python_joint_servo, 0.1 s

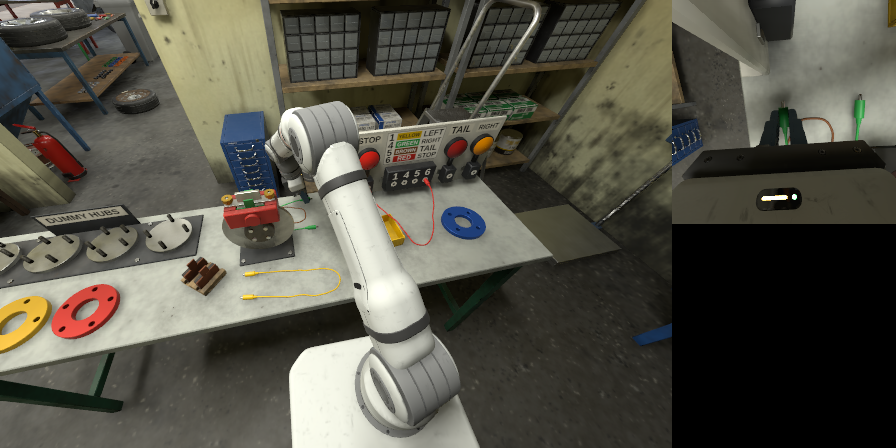R joints -17 46 81 -17 57 114, 672 126 38, 3 -26 -97, -100 -5 -1, 13. Torso joints 426. Base. Head -10 49. Camera 1 136 654, 65 -12 -75, -18 -98 0
arm.servo_j([-0.293, 0.802, 1.414, -0.305, 0.996, 1.989])
arm.gripper.move(0.013)
torso.move(0.426)
base.move(0.000, 0.000, 0.000)
head.move(-0.181, 0.854)

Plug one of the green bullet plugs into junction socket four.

arm.servo_j([-0.277, 0.708, 1.479, -0.277, 0.989, 1.852])
arm.gripper.move(0.000)
